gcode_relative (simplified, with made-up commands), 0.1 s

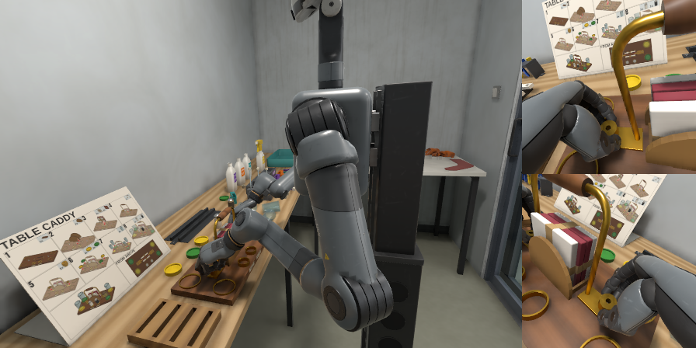R 396 -135 50, -7 34 -94, 94 34 6, 20, tips 16 30 123, 25 67 125, 6 67 124, -13 40 62. L 397 95 50, 22 -26 -94, -87 -49 -6, 19, tips 17 -31 123, 25 -65 124, 6 -67 124, -13 -41 60. Base. Camera 15 722 545, 30 -91 -27, -95 -29 -6

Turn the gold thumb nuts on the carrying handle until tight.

T1 G91 G1 X0.0 Y0.0 Z0.0 A-0.1 B-0.1 C-10.5 S5.3
T1 M100 (thumb) 0.0 1.4 -0.5
T1 M100 (ring) 0.0 0.0 -1.0
T2 G91 G1 X0.9 Y-0.9 Z0.1 A0.0 B-0.2 C-10.5 S3.9
T2 M100 (thumb) 0.2 -1.0 0.1
T2 M100 (ring) 0.0 -1.0 -1.4
